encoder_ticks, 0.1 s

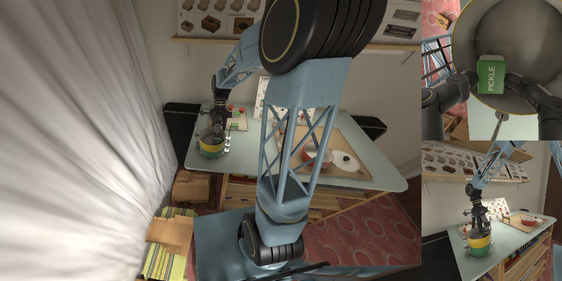R joints 2 17 6 113 6 70 18, 533 58 128, -34 10 -93, 89 -28 -36, 33, tips 0 -30 176, 30 122 159, 0 26 178, -30 120 160. Torso joints 471. Base. Camera 18 189 696, 66 -12 -74, -18 -98 0
2068,2244,2111,3333,2116,2842,2258,33,0,-30,176,30,122,159,0,26,178,-30,120,160,471,0,0,2048

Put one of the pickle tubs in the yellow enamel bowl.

2067,2251,2111,3338,2116,2829,2257,18,0,-22,174,30,121,159,0,14,175,-30,120,161,472,0,0,2048
